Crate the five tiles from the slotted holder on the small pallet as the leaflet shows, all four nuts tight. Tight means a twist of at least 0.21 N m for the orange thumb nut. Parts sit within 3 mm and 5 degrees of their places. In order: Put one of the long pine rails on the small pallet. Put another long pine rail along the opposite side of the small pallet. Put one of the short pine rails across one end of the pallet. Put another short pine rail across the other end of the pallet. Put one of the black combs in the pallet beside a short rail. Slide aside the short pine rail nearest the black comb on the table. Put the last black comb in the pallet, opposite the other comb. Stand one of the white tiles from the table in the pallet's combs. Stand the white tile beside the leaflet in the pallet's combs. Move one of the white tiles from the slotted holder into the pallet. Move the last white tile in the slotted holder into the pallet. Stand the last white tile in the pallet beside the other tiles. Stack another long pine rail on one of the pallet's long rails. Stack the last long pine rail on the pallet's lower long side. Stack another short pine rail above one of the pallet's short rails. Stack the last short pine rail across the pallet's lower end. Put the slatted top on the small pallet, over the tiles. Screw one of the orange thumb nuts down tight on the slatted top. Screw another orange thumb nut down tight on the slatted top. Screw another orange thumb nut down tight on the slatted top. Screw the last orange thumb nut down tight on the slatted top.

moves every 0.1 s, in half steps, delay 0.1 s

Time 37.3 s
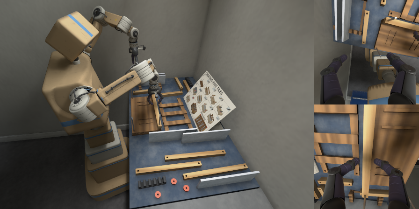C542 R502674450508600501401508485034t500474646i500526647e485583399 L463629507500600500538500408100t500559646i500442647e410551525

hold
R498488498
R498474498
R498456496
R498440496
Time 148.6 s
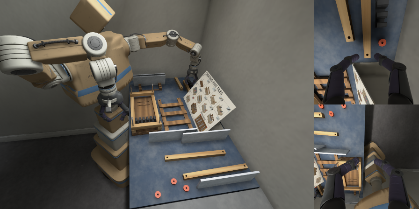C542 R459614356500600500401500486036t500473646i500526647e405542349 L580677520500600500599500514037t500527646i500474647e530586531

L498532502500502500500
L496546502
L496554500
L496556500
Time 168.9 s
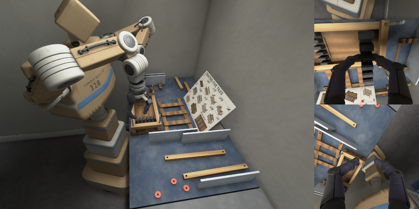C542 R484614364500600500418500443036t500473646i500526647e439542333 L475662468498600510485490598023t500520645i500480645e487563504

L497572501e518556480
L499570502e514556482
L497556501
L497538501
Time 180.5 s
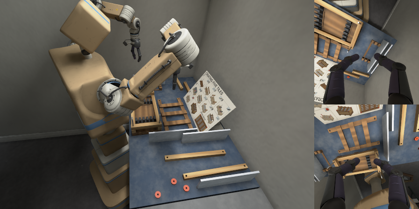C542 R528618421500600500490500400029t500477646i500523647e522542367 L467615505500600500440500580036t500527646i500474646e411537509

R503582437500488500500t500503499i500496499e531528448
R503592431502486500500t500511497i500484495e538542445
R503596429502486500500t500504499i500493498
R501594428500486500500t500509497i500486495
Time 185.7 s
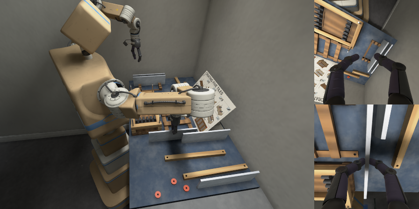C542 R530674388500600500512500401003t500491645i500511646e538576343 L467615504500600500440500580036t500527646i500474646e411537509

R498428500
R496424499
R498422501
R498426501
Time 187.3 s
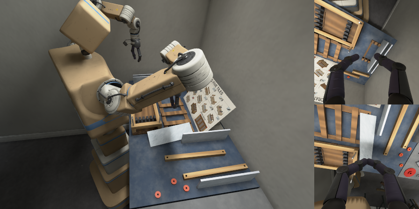C542 R524630398500600500538500407000t500494645i500506646e526545347 L467615504500600500440500580036t500527646i500474646e411537509

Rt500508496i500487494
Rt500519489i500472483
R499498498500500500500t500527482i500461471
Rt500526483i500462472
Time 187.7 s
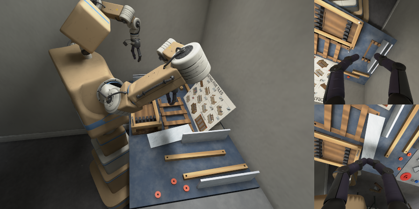C542 R522629401500600500543500410000t500495645i500505646e526545348 L467615504500600500440500580036t500527646i500474646e411537509

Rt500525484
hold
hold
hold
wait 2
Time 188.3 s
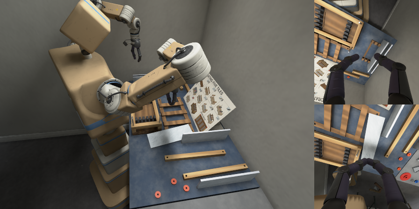C542 R522629401500600499543500410000t500495645i500505646e526545348 L467615504500600500440500580036t500527646i500474646e411537509

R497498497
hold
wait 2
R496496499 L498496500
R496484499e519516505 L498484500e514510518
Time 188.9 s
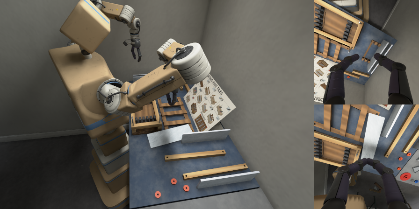C542 R522629400500600500543500410000t500495645i500505646e526545348 L467615504500600500440500580036t500527646i500474646e411537509

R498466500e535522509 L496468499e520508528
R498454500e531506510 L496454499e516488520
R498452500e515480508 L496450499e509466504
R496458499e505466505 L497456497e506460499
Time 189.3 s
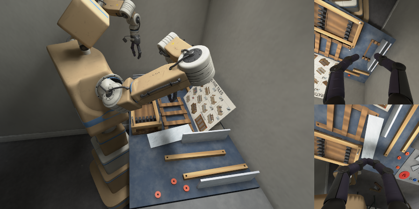C542 R522622400500600500544500410000t500495645i500505646e531546348 L467607504500600500440500580036t500527646i500474646e413535513

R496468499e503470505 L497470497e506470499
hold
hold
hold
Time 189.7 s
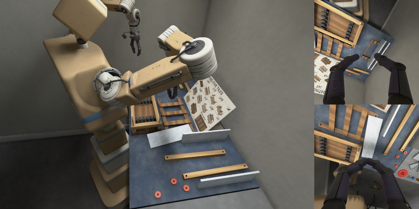C542 R522618400500600499543500410000t500495645i500505646e531542349 L467603504500600500440500580036t500527646i500474646e413531513

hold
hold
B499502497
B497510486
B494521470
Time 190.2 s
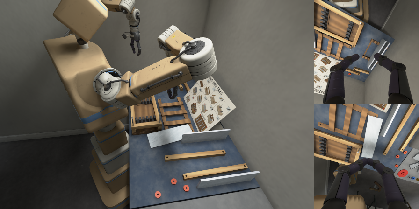C542 R522618400500600500543500410000t500495645i500505646e529542348 L467603504500600500440500580036t500527646i500474646e414531514

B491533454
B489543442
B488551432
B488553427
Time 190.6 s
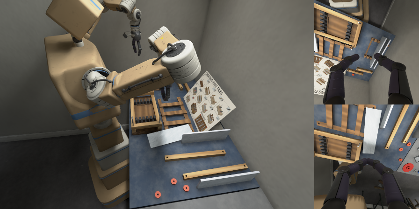C542 R508618396500600500530500405000t500495645i500505646e506542343 L468603507500600500452500588036t500527646i500474646e417531525

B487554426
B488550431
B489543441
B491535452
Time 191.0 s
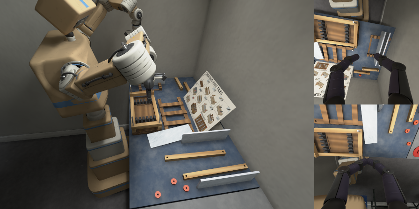C542 R489618393500600500510500401000t500495645i500505646e476542341 L472603509500600500471500596036t500527646i500474646e425531536

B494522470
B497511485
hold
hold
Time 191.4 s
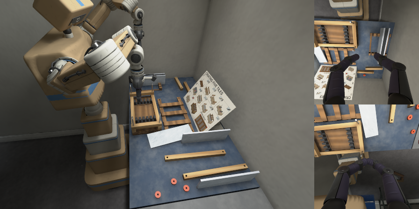C542 R481618393500600499503499400000t500495645i500505646e468542342 L473603511500600500478500598036t500527646i500474646e428531539

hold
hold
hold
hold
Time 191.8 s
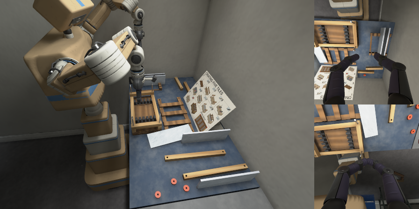C542 R481618393500600500503500400000t500495645i500505646e468542342 L473603510500600500478500598036t500527646i500474646e427531540

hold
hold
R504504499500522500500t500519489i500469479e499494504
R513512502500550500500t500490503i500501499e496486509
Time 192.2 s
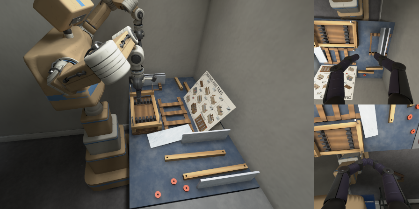C542 R481618393500600500502500400000t500495645i500505646e468542342 L473603510500600500478500598036t500527646i500474646e428531540

R521522502500580500500t500455505i500543504e493476518
R527530503500602500500t500448503i500555502e496478521
R533532502500614498500t500458499i500553499e507498517
R535532500502618498500t500474495e518520511
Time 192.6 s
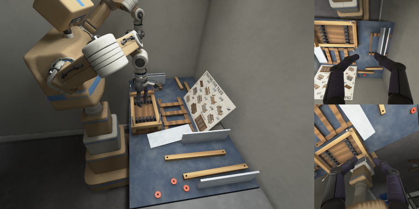C542 R486624393499600499445499416077t500451650i500545651e467538346 L473603510500600500478500598036t500527646i500474646e428531540

R533532500504616499500t500487497e521532502
R533532500506616501500e520536496
R531532500508614501500e517538491
R531532500510614500500t500501500e514538485
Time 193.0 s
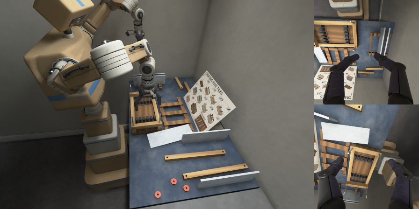C542 R494631393499600503401499484114t500433646i500564647e471545345 L473603510500600500478500598036t500527646i500474646e427531540

R531534502512616500500i500501500
R535534502516616499500
R539538501516612497500
R543542502514600497500
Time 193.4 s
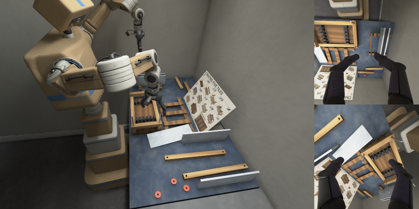C542 R502638393504599511421497561114t500434646i500565647e473554340 L473603510500600500478500598036t500527646i500474646e427531540

R547550504512584498500
R554556504510564498500
R562562507508542499500
R569568508506524497500
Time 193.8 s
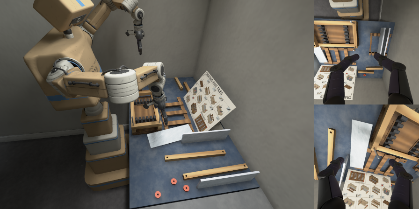C542 R513650394512598514464491593114t500434646i500565647e477563343 L473603510500600500478500598036t500527646i500474646e427531540

R576574506502510498500
R578578506
R564566507
R543550504
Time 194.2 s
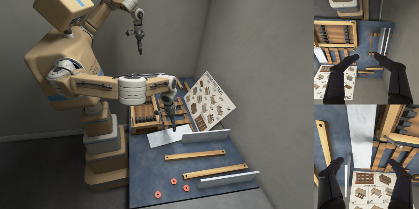C542 R528666395512598515472489595114t500434646i500565647e482574354 L473603510500600500478500598036t500527646i500474646e427531540

R521524504
hold
hold
hold
